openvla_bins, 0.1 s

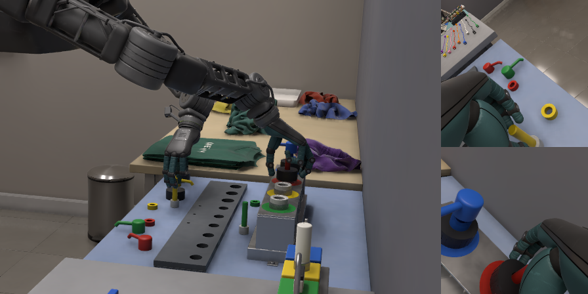R 163 60 1637, -4 97 22, 100 3 8, 59, tips 15 10 124, 24 84 125, 7 84 125, -10 40 66. L -117 87 1728, -3 97 23, 31 -21 93, 25, tips 15 -27 124, 24 -67 126, 6 -67 125, -10 -40 66. Base. Camera 559, 4 -97 -23

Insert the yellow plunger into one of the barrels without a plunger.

128 128 128 129 102 122 156 128 128 128 128 128 128 128 128 128 128 128 128 128 128 128 128 128 128 68 128 128 128 128 128 128 128 128 128 128 128 128 128 128 128
